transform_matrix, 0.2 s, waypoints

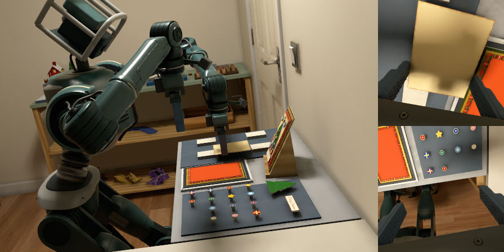R 319 -293 242, -1 2 -100, 6 -100 -2, 110. L 427 4 42, 0 0 -100, 0 -100 0, 89. Base. Camera 388 -1293 535, -5 95 -30, 99 0 -15
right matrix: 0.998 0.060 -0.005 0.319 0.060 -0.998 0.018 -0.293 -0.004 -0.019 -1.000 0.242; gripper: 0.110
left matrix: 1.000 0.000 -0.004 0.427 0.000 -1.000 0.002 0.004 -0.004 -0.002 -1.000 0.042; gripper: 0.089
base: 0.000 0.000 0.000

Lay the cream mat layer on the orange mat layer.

right matrix: 0.998 0.060 -0.005 0.319 0.060 -0.998 0.019 -0.293 -0.004 -0.019 -1.000 0.242
left matrix: 1.000 -0.001 -0.005 0.394 -0.001 -1.000 0.004 -0.071 -0.005 -0.004 -1.000 0.043; gripper: 0.084
